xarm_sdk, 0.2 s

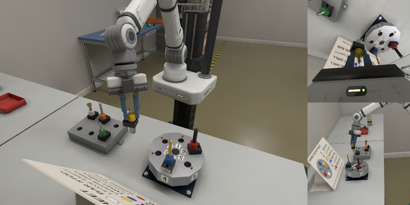R 660 205 207, 21 27 -94, -79 62 0, 24. Camera 943 513 529, -65 -51 -56, -61 79 -1
arm.set_servo_cartesian([660.4, 204.8, 207.0, -180.0, 20.2, -128.2])
arm.set_gripper_position(186)

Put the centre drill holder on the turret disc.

arm.set_servo_cartesian([649.5, 251.4, 197.8, -180.1, 20.6, -114.5])
arm.set_gripper_position(0)
